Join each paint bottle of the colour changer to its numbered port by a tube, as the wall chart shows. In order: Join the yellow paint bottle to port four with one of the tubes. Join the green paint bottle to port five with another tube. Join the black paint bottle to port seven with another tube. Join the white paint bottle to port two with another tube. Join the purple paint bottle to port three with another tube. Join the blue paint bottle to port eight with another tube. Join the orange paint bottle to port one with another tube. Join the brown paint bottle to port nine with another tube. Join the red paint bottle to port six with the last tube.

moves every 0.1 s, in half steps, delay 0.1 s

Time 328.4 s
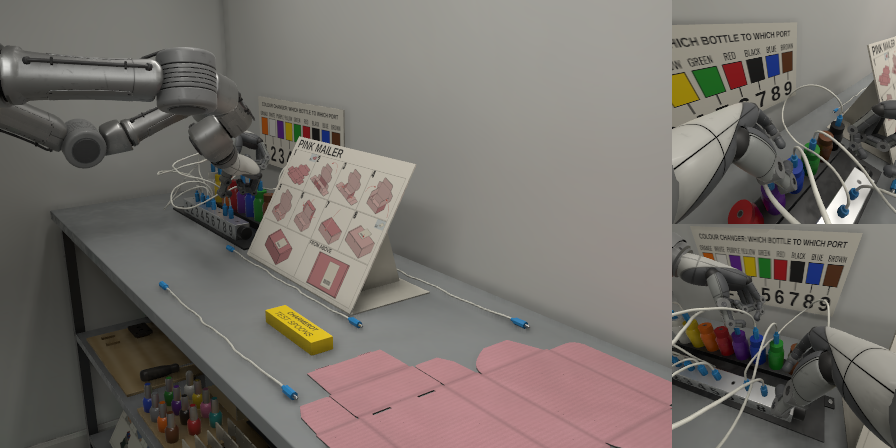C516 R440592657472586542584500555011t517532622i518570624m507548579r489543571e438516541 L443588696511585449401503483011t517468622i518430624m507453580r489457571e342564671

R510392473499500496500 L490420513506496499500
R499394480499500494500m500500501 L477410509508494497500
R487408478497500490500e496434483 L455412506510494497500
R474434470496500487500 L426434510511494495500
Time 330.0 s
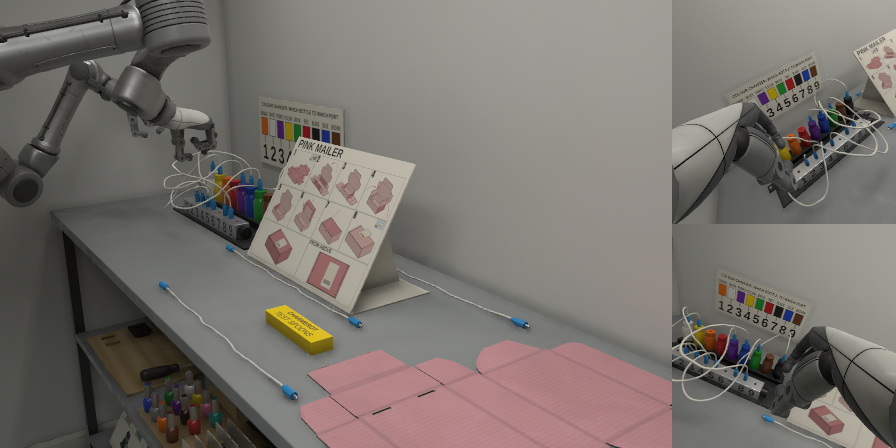C516 R421568628504592539581474553011t517532622i518570624m507547580r489543571e438495525 L371568711530594485409524467011t517468622i518430624m507453580r489457571e291593674

R469508465497500490500 L401508514510494497500
R481504479499500494500 L442506508
R493502491 L482502501
hold
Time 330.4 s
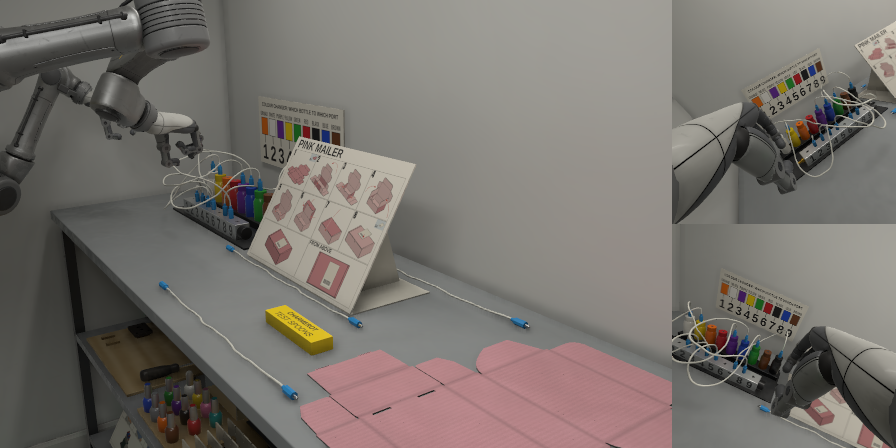C516 R417569623509592538580470553011t517532622i518570624m507547580r489543571e438496525 L357569713532594490410527466011t517468622i518430624m507453580r489457571e281596672

L500498498500500500500
hold
hold
L496498497
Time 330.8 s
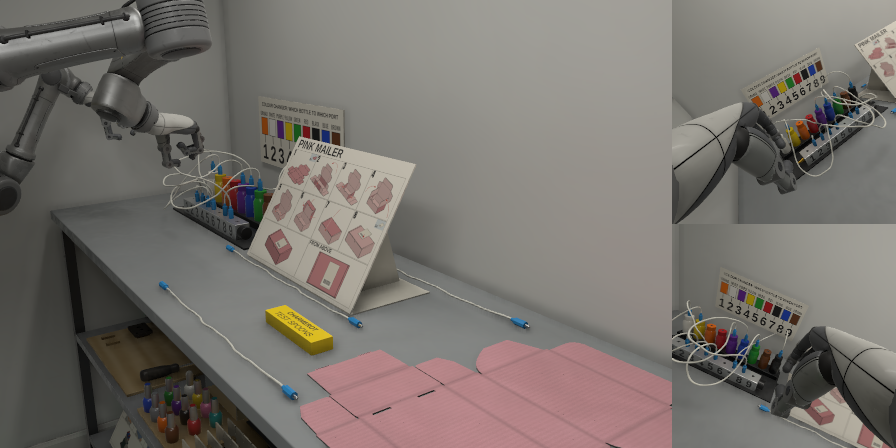C516 R417569623509592538580470553011t517532622i518570624m507547580r489543571e438496525 L358569713532594490410527466011t517468622i518430624m507453580r489457571e281596672

R499498496 L496498497
hold
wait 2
B500498500
B500490500
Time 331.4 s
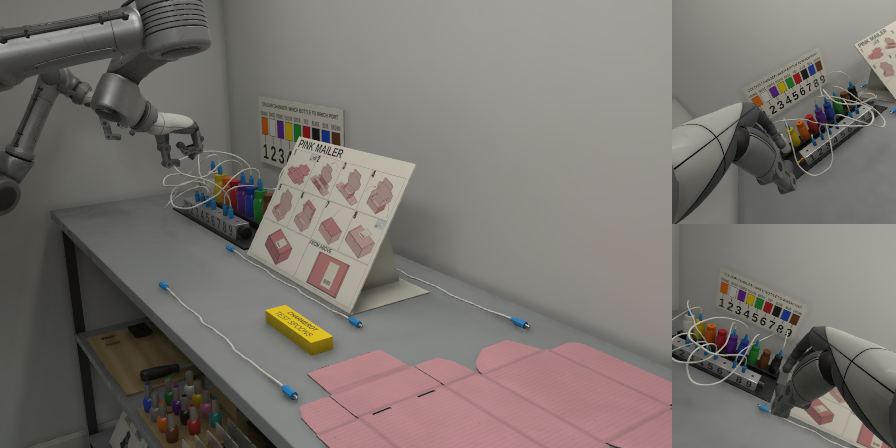C516 R417569623509592538580471553011t517532622i518570624m507547580r489543571e438496525 L357569713532594490410527466011t517468622i518430624m507453580r489457571e281596672

B500478500
B500464500
B499452500
B499443500
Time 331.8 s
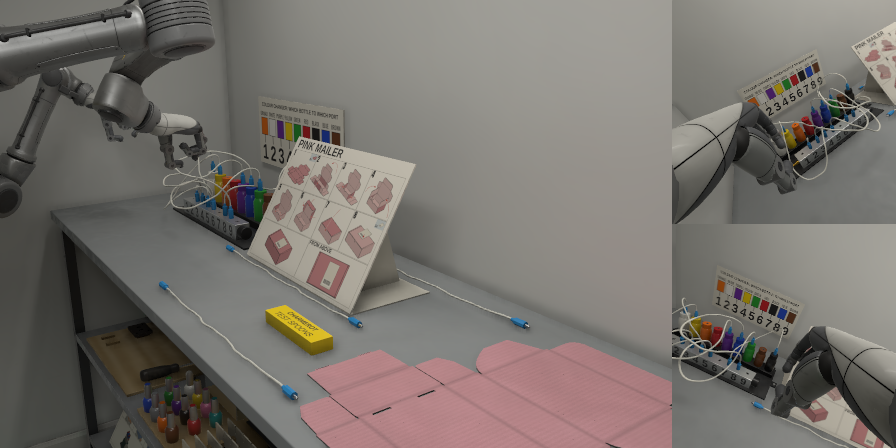C516 R423569614509592538580471553011t517532622i518570624m507547580r489543571e446496512 L363569705532594489410527466011t517468622i518430624m507453580r489457571e289596660

R499498494500500500500 B499439500
B500438501
B500441501
B499448500
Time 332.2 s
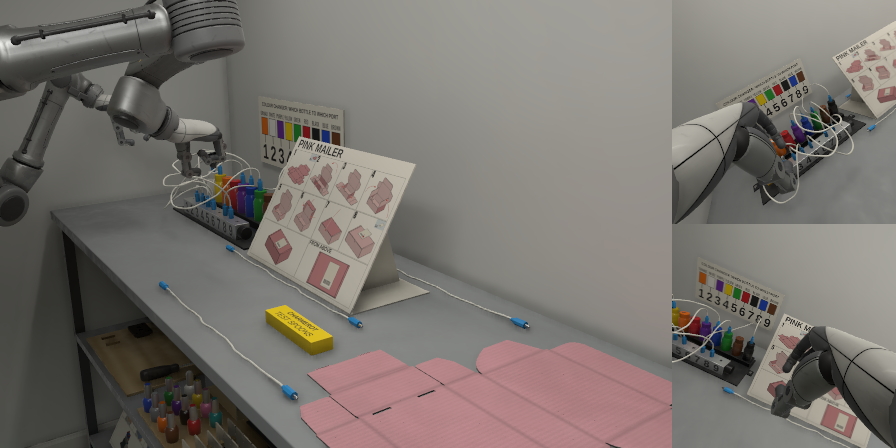C516 R437569592509592538580471553011t517532622i518570624m507547580r489543571e460496492 L377569682532594490410527465011t517468622i518430624m507453580r489457571e302596639

B499459499
B500471500
B500485500
hold
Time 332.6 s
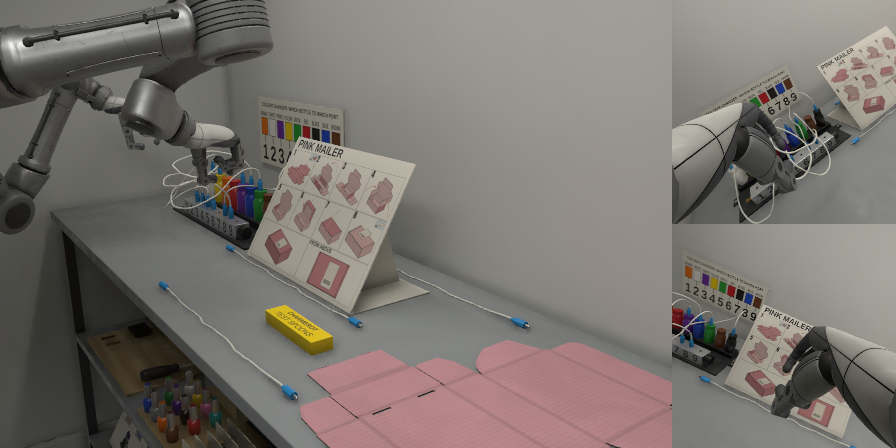C516 R446569578509592538580471553011t517532622i518570624m507547580r489543571e467496481 L386568668532594490410527466011t517468622i518430624m507453580r489457571e309596628

hold
hold
hold
hold
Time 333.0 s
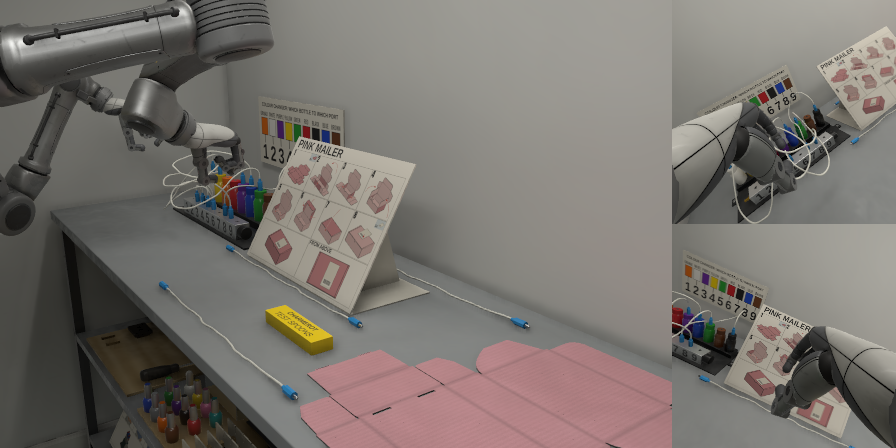C516 R445569579509592537580471553011t517532622i518570624m507547580r489543571e467496481 L385569670532594490410527465011t517468622i518430624m507453580r489457571e309596628

R532516472494500503500 L524514475501496506500t500502500i500498500
R559532454485500504500 L544532460502490512500t499506500i499495500
R577534442483502504500 L558534448504490515500t499509500i499492500
R579526438485502504500 L560526446504490513500t499510500i499490500
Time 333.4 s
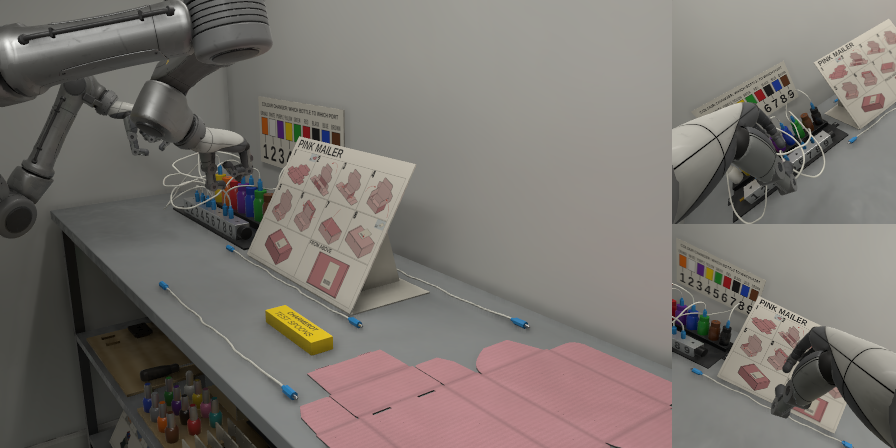C516 R453574573508595531580476555011t517532622i518570624m507547580r489543571e467495471 L391574664527596492410522462016t516472622i517426624m507453580r489457571e313598624

R577522438487500504500 L558522448502492512500t498511503i499489503
R577522438490500503500e490488440 L558520448503492510500t498510505i499489506e549506479
R577520440490502503500 L558520448503492510500t498511509i500490509e552504477
R577520440488502502500 L558522450503492510500t497510508i500494507e550502477
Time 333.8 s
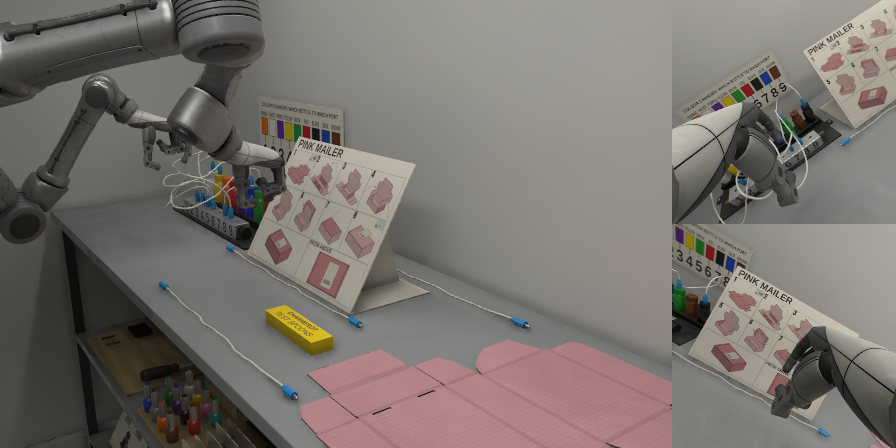C516 R470580560505597522581483556011t517532622i518570624m507547580r489543571e465493458 L404579653519598495411515456037t513485627i516412629m507453580r489457571e323600620

R577522440488502502500 L558522450503494510500t498508505i500494504
R577524440488500502500 L558526450503494510500t499503502i500496502
R575528440488500502500 L555530451501494510500t500499500
R575532442490502503500 L553534451501492508500t500501500
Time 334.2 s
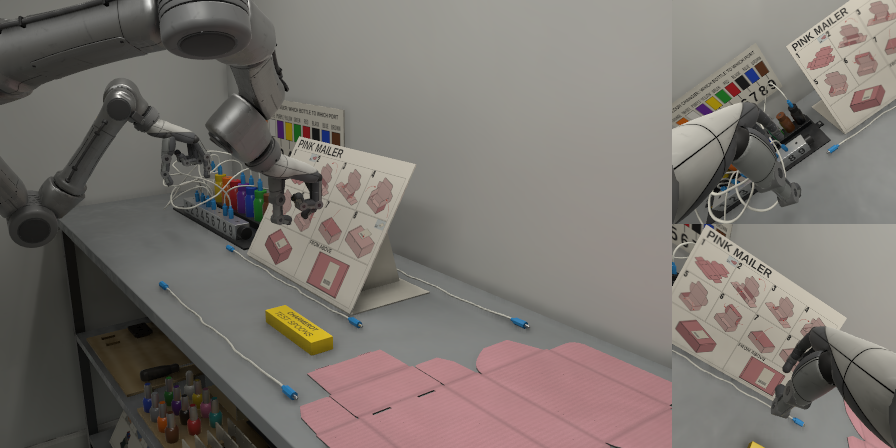C516 R487585547503599513582490557011t517532622i518570624m507547580r489543571e463492450 L416584643511599498413509452049t511494634i516404635m507453580r489457571e332600615

R570540447490502503500 L551540453503492508500t500501500
R565550451490502503500 L549550456503494508500e520500487
R554564457490500503500 L541564465501494508500e500500500
R543578466492500501500 L532578474501496506500e493506493
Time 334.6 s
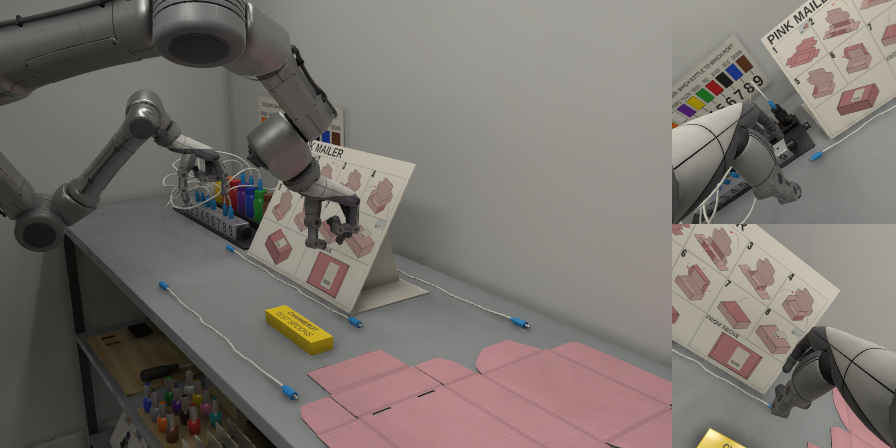C516 R502595535501600505583496556011t517532622i518570624m507547580r489543571e463496450 L427594633504600499415503448050t511494634i516403635m507453580r489457571e336600612

R534586474494500501500 L523586479501496504500
R527584480494502499500 L519586482501496504500
R514552488 L510554489
R501518496
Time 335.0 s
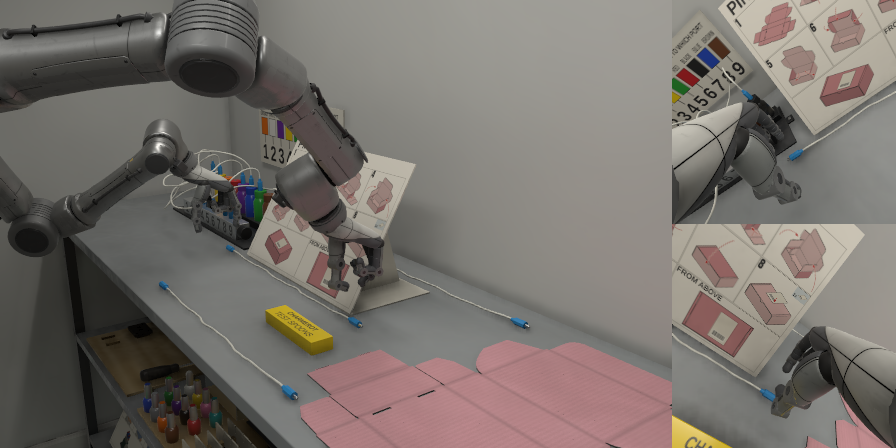C516 R510613529499600500583500556011t517532622i518570624m507547580r489543571e466505454 L433612629499600500417499445050t511494634i516403635m507453580r489457571e335603607

R496498499
R494496501500500500500 L494498501
hold
hold
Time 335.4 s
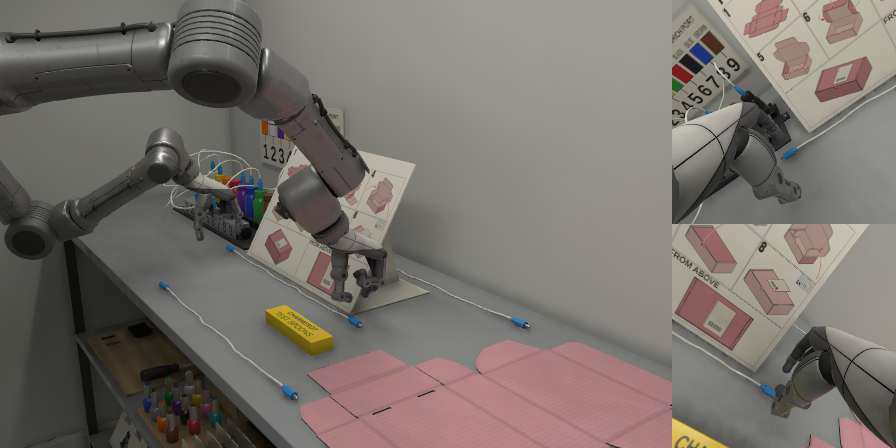C516 R509613529500600500583500556011t517532622i518570624m507547580r489543571e466505454 L432613629500600501417500445050t511494634i516403635m507453580r489457571e334603607

hold
hold
R496496501 L498498502
R495496503 L499498504
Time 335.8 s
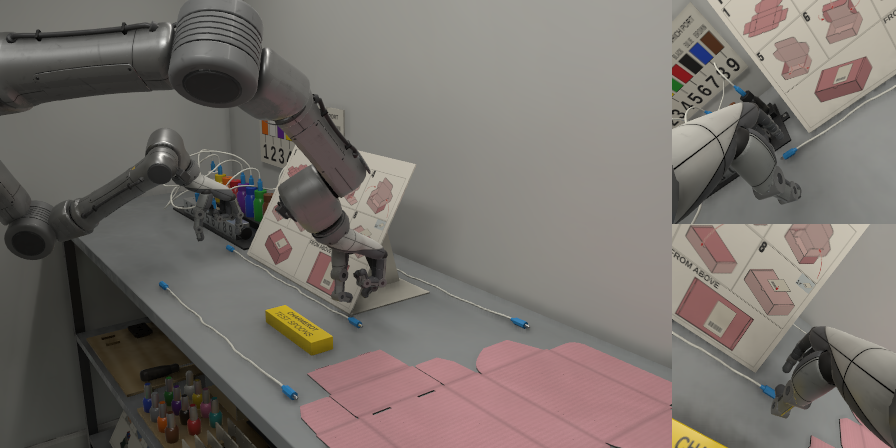C516 R510614529500600500583500556011t517532622i518570624m507547580r489543571e466505454 L433613629500600501417500445050t511494634i516403635m507453580r489457571e334603607

hold
L498500502
hold
hold
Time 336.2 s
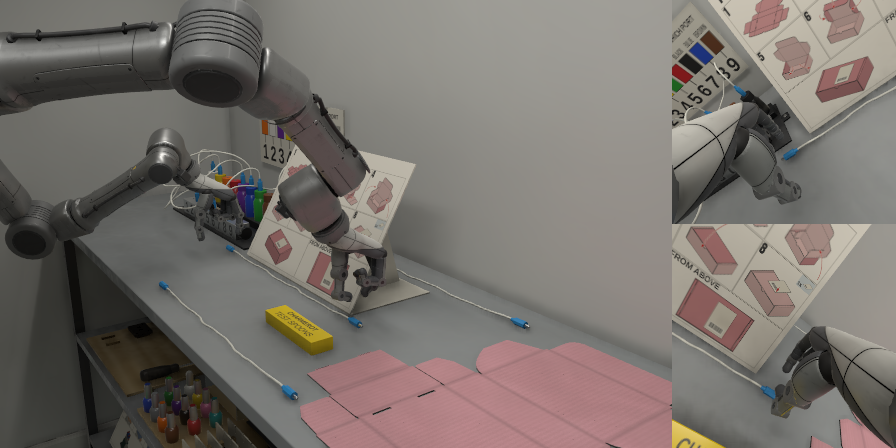C516 R510614530500600500583500556011t517532622i518570624m507547580r489543571e466505454 L433613629500600500417500445050t511494634i516403635m507453580r489457571e334603607

L494518501
L492538503498500500500
L492542503
L492530501
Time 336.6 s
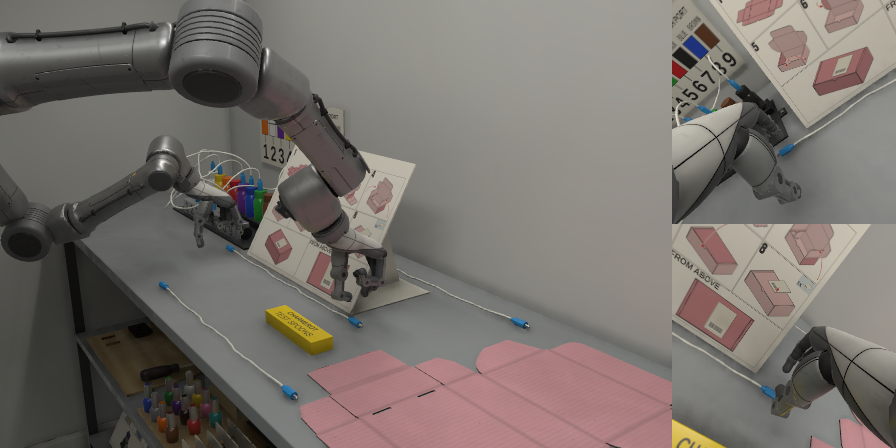C516 R510613530500600500583500556011t517532622i518570624m507547580r489543571e466505454 L432619630500600500417499445050t511494634i516403635m507453580r489457571e332604606

L483516492
L474504484
L467500479
L469498479
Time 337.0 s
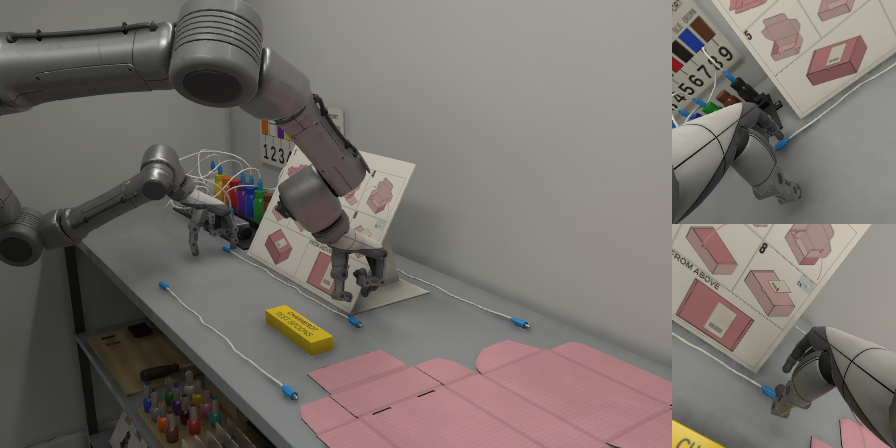C516 R510613530500600500583500556011t517532622i518570624m507547580r489543571e466505454 L428621627500600500417500445050t511494634i516403635m507453580r489457571e327607603

L477498489
L490498497
hold
hold
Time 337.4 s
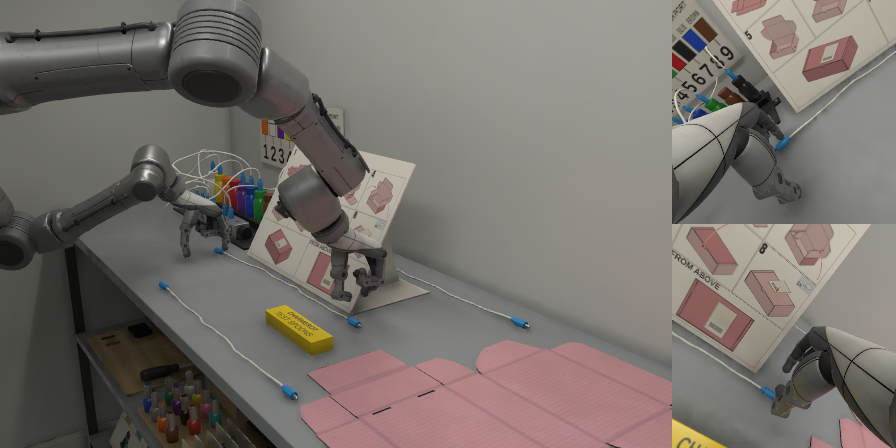C516 R510613530500600500583500556011t517532622i518570624m507547580r489543571e466505454 L425621625500600500417500445050t511494634i516403635m507453580r489457571e325607602

hold
L498490500t500499500i500501500
L498482500t501495497i500505497
L501480504t502492494i500508494
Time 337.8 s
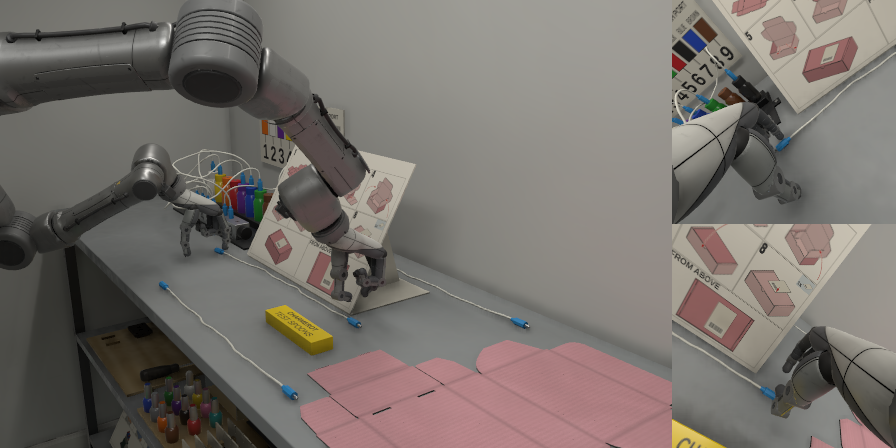C516 R509613530500600500583500556011t517532622i518570624m507547580r489543571e466505454 L425619625500600500417500445047t512492633i516406635m507453580r489457571e326607602

L503480506t502490491i500509491
L509480511t502491491i500509491
L514482514t502491494i501509494
L516486518t501492498i501510498
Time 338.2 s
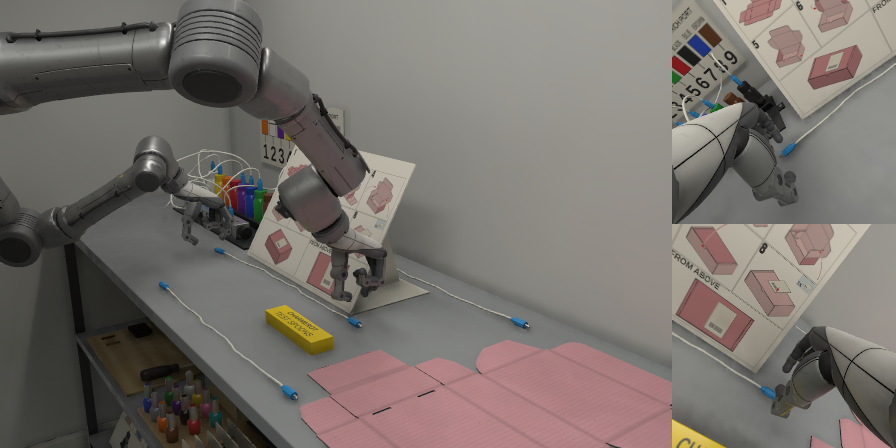C516 R510613530500600500583500556011t517532622i518570624m507547580r489543571e466505454 L428616627500600500417500445028t515480623i516419624m507453580r489457571e329606604

L518488519t501494500i501510500
L518488519i501505500
L518488519t501497500i501505500
L510492512t501496500
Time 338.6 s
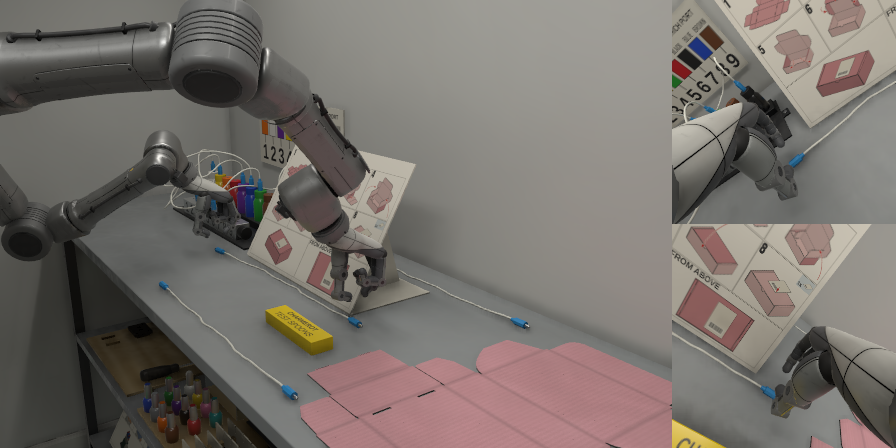C516 R510613530500600500583500556011t517532622i518570624m507547580r489543571e466505454 L431614631500600500417499445018t516474623i518427624m507453580r489457571e332604606

Lt501495500
Lt500498499i500502499
Lt501492498i501508497m500500498r500500498
R496502499 L498502500t500498500i500501500m499500500r501500500
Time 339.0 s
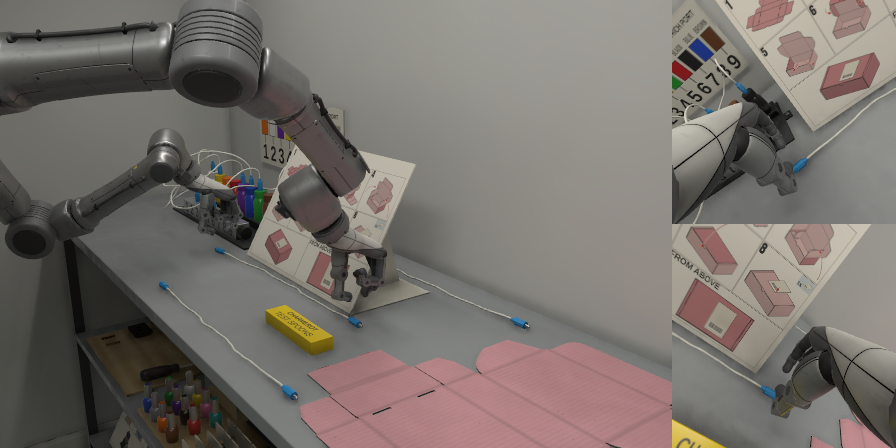C516 R509613530500600500583500556011t517532622i518570624m507547580r489543571e466505454 L432613632500600500417500445010t517469622i518433623m507453580r489457571e334603607

R494520497e504514515 L496522499t500494499i500504499m500500498r500500499e492502501
R492540497500502498500e506528517 L496542497t500502501i499496502m500500501r500500501e482508496
R492546497 L496548497e483508492
R492540497498502500500 L496542497500498498500e487508490
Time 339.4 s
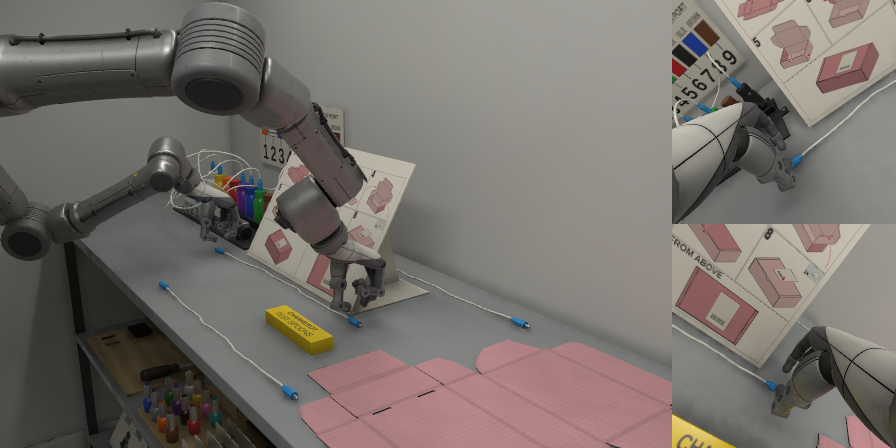C516 R509621529500600500583500556011t517532622i518570624m507547580r489543571e467509456 L432621631500600500417499445008t517467622i518432624m507453580r489457571e331604606

R494530497 L496530499
R494522499 L496522499
R496510499 L496512499
L498504500
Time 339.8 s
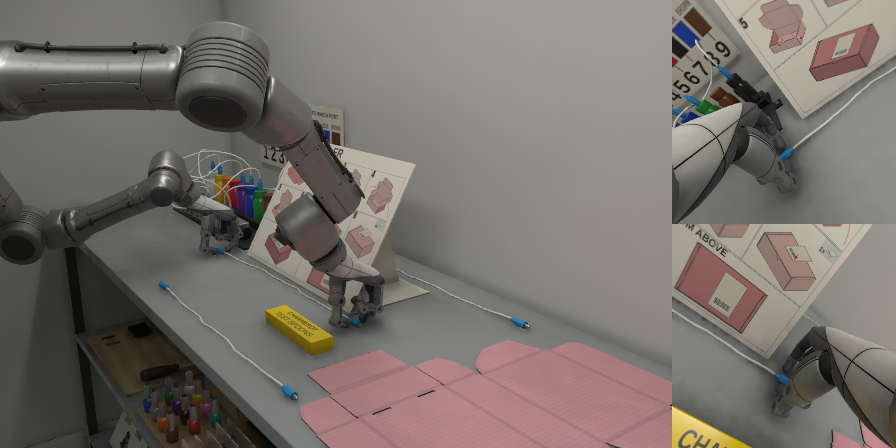C516 R509626529500600500583500555011t517532622i518569623m507547580r489543571e467513457 L432625631500600500417500444010t517468622i518431624m507453580r489457571e329605605

Li500499500
hold
Rt500502500i500499501 Lt500498500i500501500
Rt501505500i501496501 Lt501495500i500504501
Rt501505500
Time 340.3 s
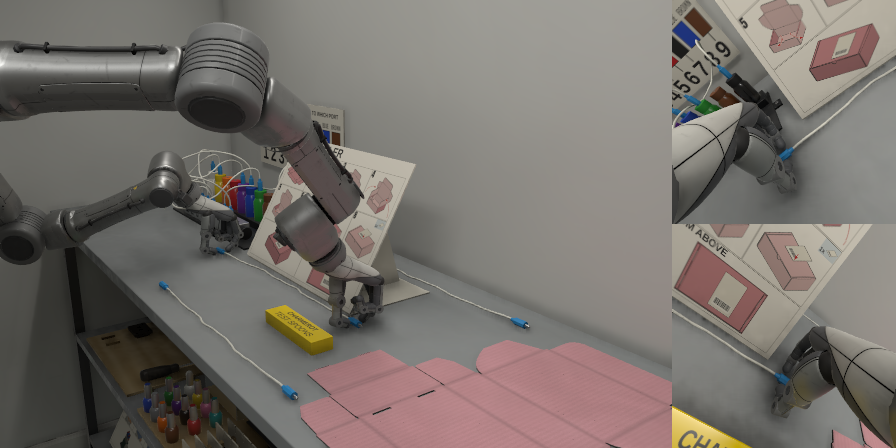C516 R509625529500600500583500555008t517534622i518568624m507547580r489543571e467513457 L432625631501600500417501444007t517466622i518432623m507453580r489457571e329605605

R496502499500500500500t501505500i500495500 Lt501495500i501504500
Rt501505500i500495500 Lt501495500i501505500
Rt501505500 Lt501495500
Rt500501499i500499500 Lt500499500i500501500
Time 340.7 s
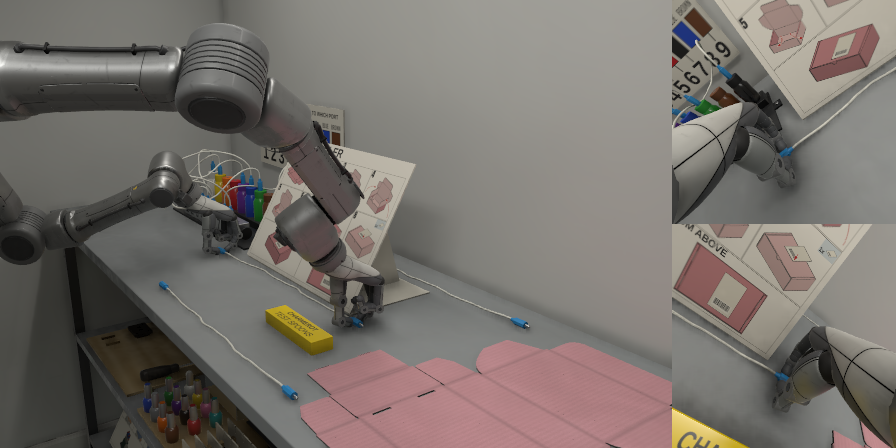C516 R509625529500600500584500555001t518538623i519564624m507547580r489543571e467513457 L433625631501600500417501444001t518461623i519436624m507453580r489457571e329605605

Rt500504498i500497498m500500498r500500499 Lt500496498i500503498m500500499r500500499
Rt500507497i501494497m500500496r500500497 Lt501494497i501506497m500500496r500500497
Rt500507498r500500497 Lt501494498
Rt500506498m500500497r500500497 Lm500500497r500500497
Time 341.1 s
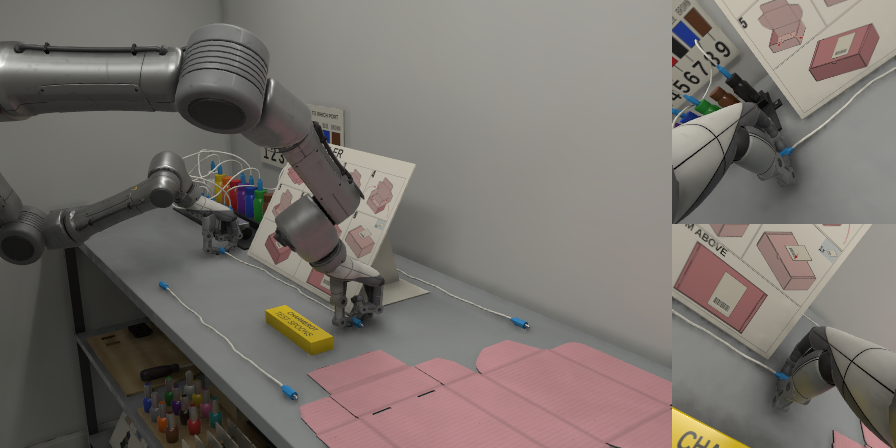C516 R509626529500600500584500555000t518539622i519563623m507547577r489543568e467513457 L432626631501600500417501444000t518461622i519436623m507453577r489457569e329605605

Rt500506498m500500497r500500497 Lt500494498m500500497r500500497
R496498499t500506498m500500497r500500497 Lt500494498m500500497r500500497
R496492499t500506498m500500497r500500497 L496494501
R498480500t500506498m500500497r500501497 L496480501t500494498m500500497r500499497
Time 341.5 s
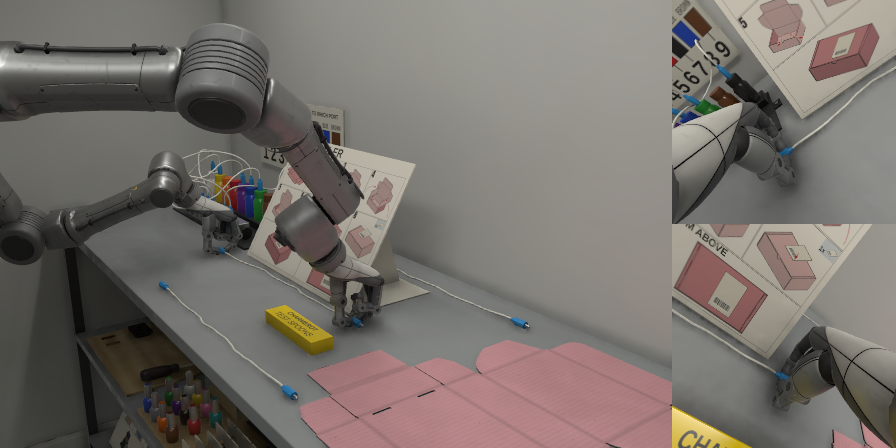C516 R508625529500600500584500555000t518539622i519563623m507547573r489543565e467513457 L432625631501600500417500444000t518461622i519436623m507453573r489456565e329605605

R498450500 L498450502
R496422499t500506498i501494498m500500497r500501498 L498422500t500494498m500500497r500499497
R494408499 L496410499
R494408501t500506498m500501497r500501498 L496408499t500494498m500499498r500499498
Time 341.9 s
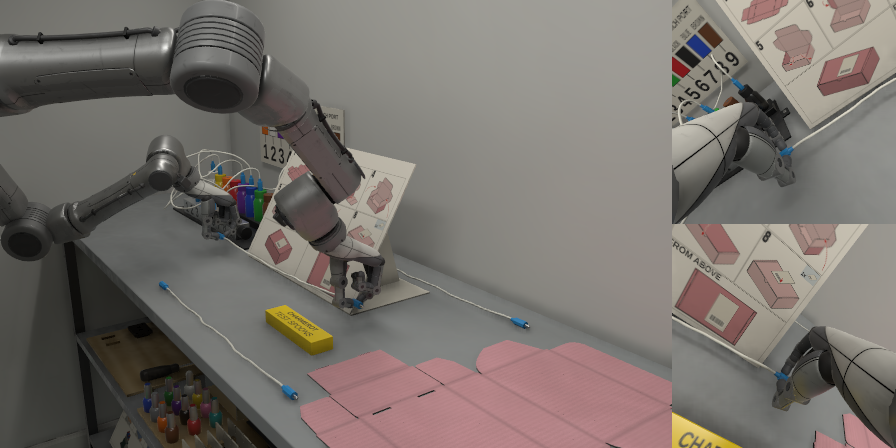C516 R509614528500600500584500555000t518539622i519563623m507547570r489544562e466507454 L432614631501600500417501444000t518461622i519436623m507453570r489455562e332604607

R492408503 L494408503
R483410506 L485412506
R462418513t500506498r500501499 L468418514
R441428520 L449428521
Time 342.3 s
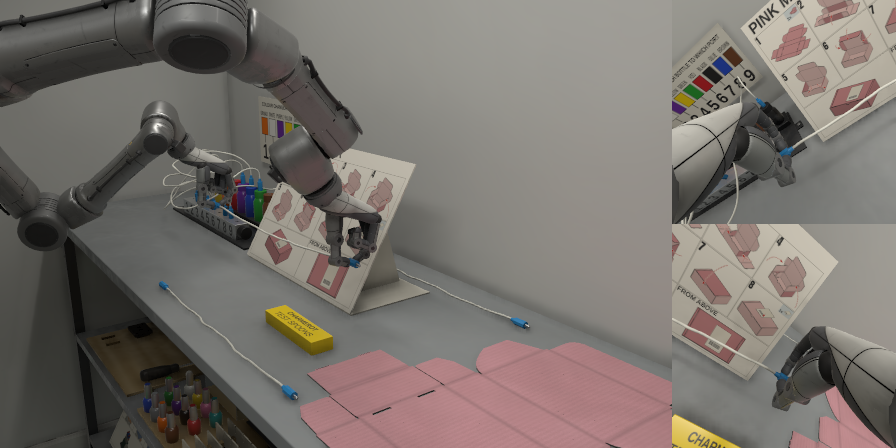C516 R505594530500600500584500555000t518539622i519563623m507548568r489546560e462493448 L429594632501600500417501444000t518461622i519436623m507452569r489454561e340599612

R423446528e493466505 L429448530
R410464534 L418464535
R402482537 L414482538
R398494536 L410494540
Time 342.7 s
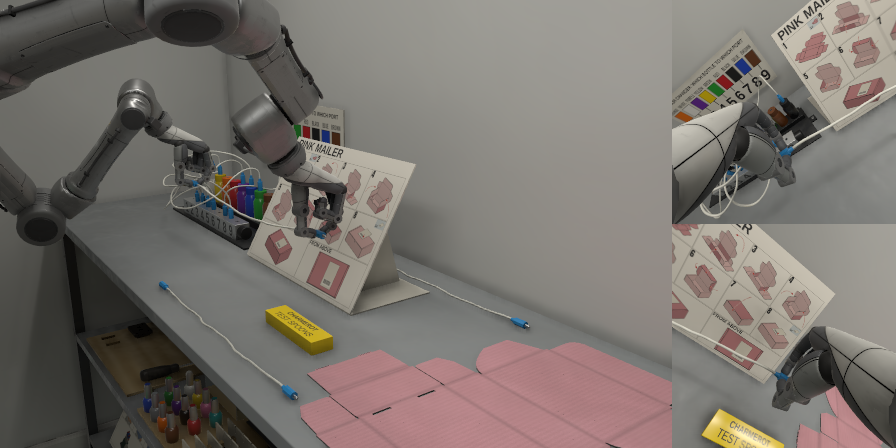C516 R488586536500600500584499555000t518539622i519563623m507548568r489546560e461487449 L414585639501600500417501444000t518461622i519436623m507452569r489454561e333599616

R398502536 L408504540
R398506536 L407508542
R396510536e515508567 L408512540
R398514536e515512577 L408514540
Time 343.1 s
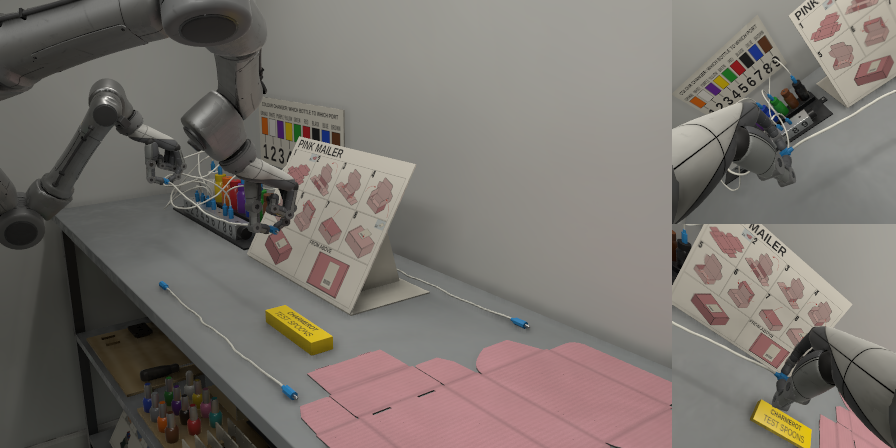C516 R467587544500600500584500555000t518539622i519563623m507548568r489546560e464488459 L395587647501600500417501444000t518461622i519436623m507452569r489454561e317602618

R400520534e514522585 L408520540
R403530533 L412530536
R415552529 L425550530
R434566523 L440564524
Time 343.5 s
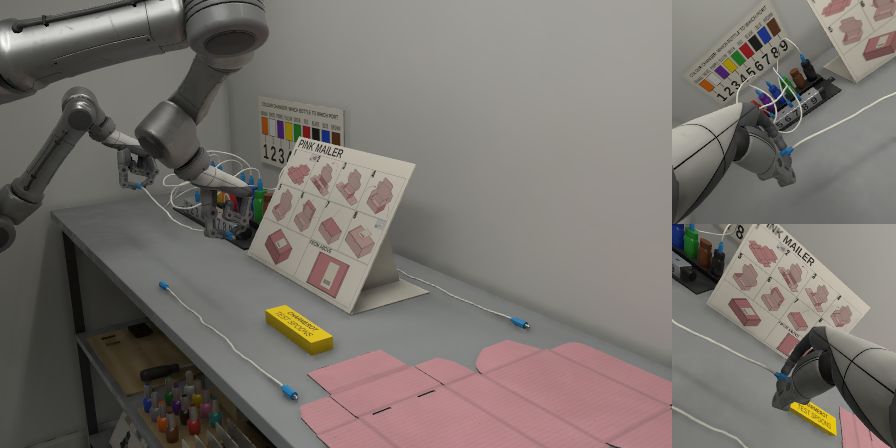C516 R447594551500600500584500555000t518539622i519563623m507548568r489546560e467495477 L377594655501600500417501444000t518461622i519436623m507452569r489454561e299604615

R462548511 L466546513502500502500
L488516502
R499500496
Rt500506498
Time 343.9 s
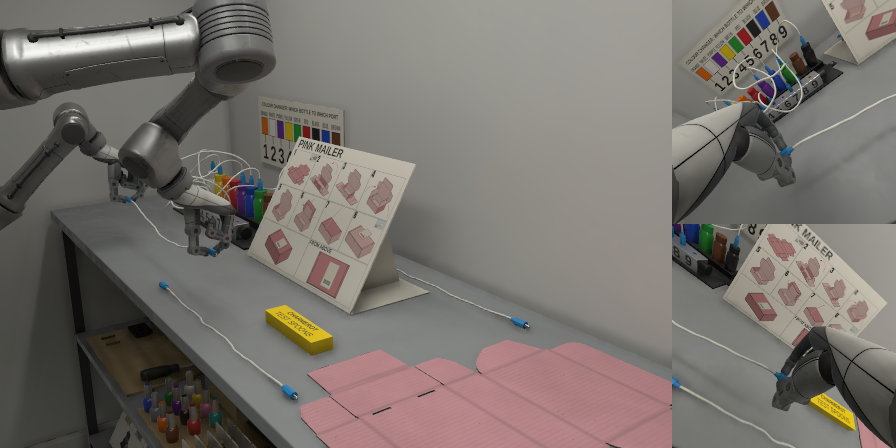C516 R442600553500600500584500555000t518539622i519563623m507548568r489546560e468501483 L372600657500600500417500444000t518461622i519436623m507452569r489454561e293605611

Rt500506498
Rt500506498
R500498498t500506498 L500498498
R503500496t500506498
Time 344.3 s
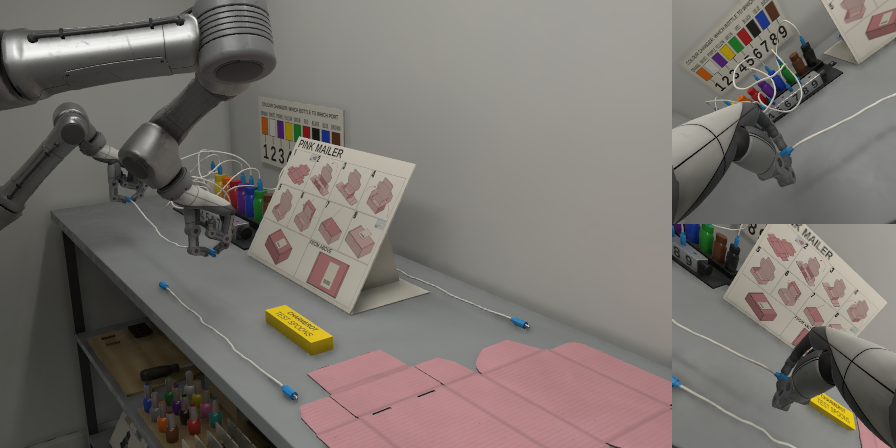C516 R442600553500600500583500555000t518539622i519563623m507548568r489546560e468501483 L372600657500600500417500444000t518461622i519436623m507452569r489454561e293605611

Rt500506498i501494497 L501498496
Rt500506498
Rt500506498
Rt500506498
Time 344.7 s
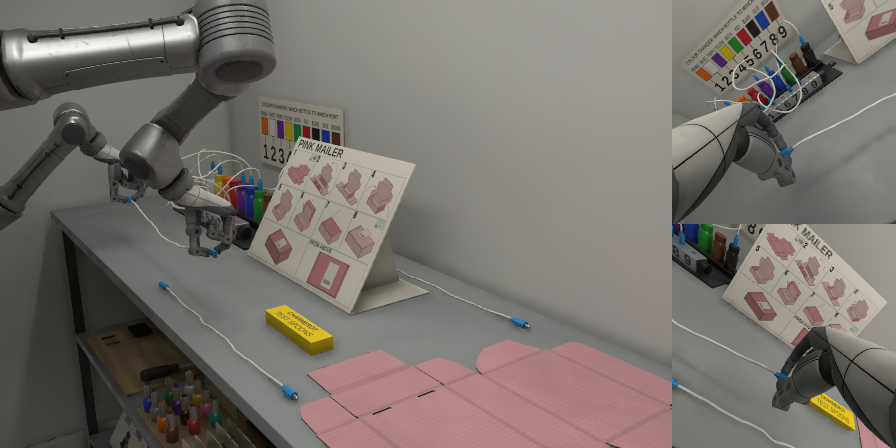C516 R443600552500600500584500555000t518539622i519563623m507548568r489546560e468502483 L373600657500600500417500444000t518461622i519436623m507452569r489454561e293606611

Rt500506498
Rt500506498 B500503500
Rt500506498 B501511500
Rt500506498 B502522500
Rt500506498 B504534500
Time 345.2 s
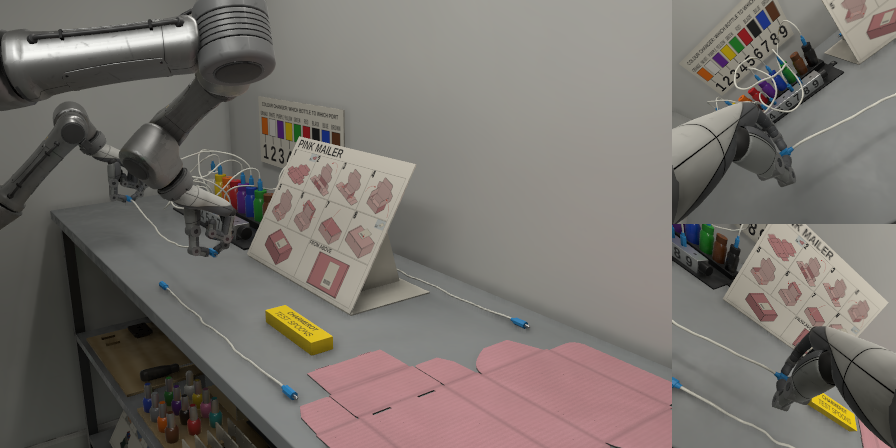C516 R441600555500600500584500555000t518539622i519563623m507548568r489546560e465502486 L371600660500600501417500444000t518461622i519436623m507452569r489454561e291606615

Rt500506498 L495504507498500498500 B505545501
Rt500506498 B505554501
Rt500506498 L495500503 B506560500
Rt500506498 B507565500
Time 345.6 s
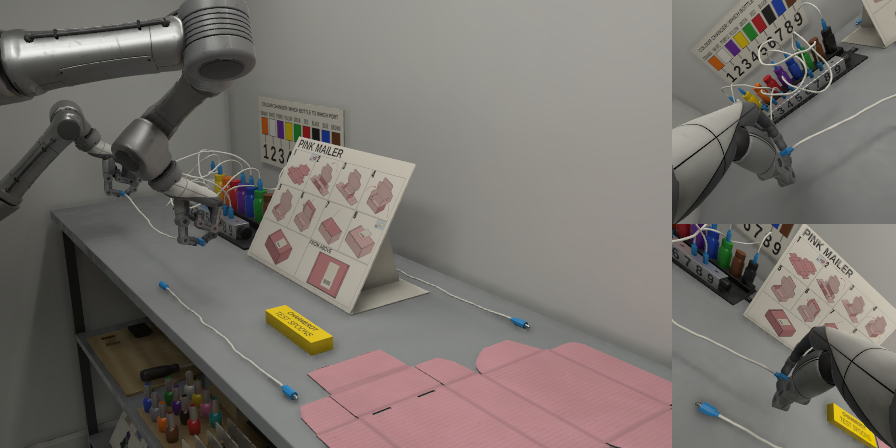C516 R432600573500600500583500555000t518539622i519563623m507548568r489546560e458502501 L362601677500600500417500444000t518461622i519436623m507452569r489454561e284606629

R498498498t500506498 B507567501
Rt499506498 B506566501
Rt499506498 B506562501
Rt499506498 B506557500
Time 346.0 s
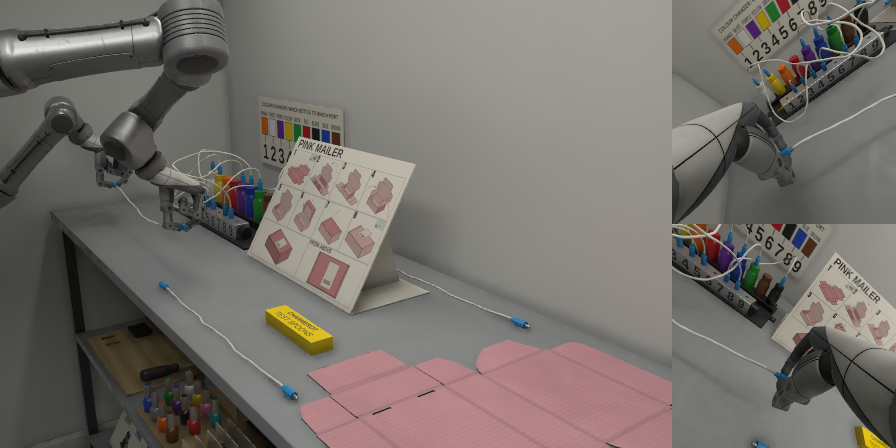C516 R417600601500600500583500555000t518539622i519563623m507548568r489546560e442501531 L347601705501600500417500444000t518461622i519436623m507452569r489454561e267606659

Rt499506498 B505550500
Rt499506498 B504541500
Rt499506498 B503529501
Rt499506498 B502517501
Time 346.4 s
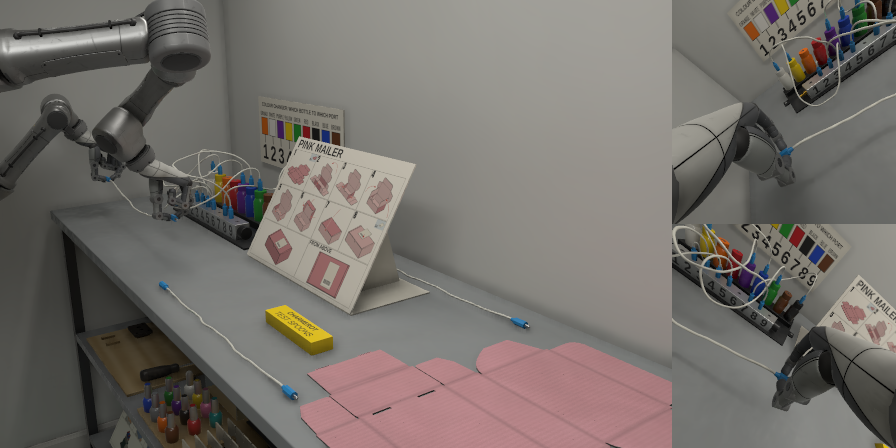C516 R408600617500600499583500555000t518539622i519563623m507548568r489546560e434501546 L338601721501600500417500444000t518461622i519436623m507452569r489454561e259606675

Rt499506498
Rt499506498
Rt499506498
Rt499506498
